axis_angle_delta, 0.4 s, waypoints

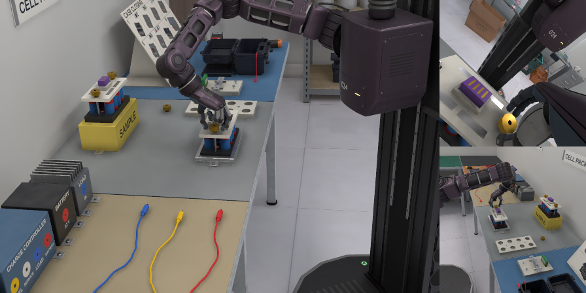R 428 -171 882, 0 0 -100, -89 46 0, 34, tips 13 16 105, 20 63 106, 5 62 106, -8 34 55, -18 33 50. Base. Camera 866 1188 1562, -28 -84 -46, -94 34 -5

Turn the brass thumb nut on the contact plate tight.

position: 0.0 0.0 0.0; rotation: 0.05 0.05 -1.00 3.0; gripper: 1.8; thumb: 0.0 0.5 0.0; index: 0.0 -1.1 0.0; middle: 0.0 -1.1 0.0; ring: 0.0 0.0 0.0; little: 0.0 0.0 0.0
base: 0.0 0.0 0.0
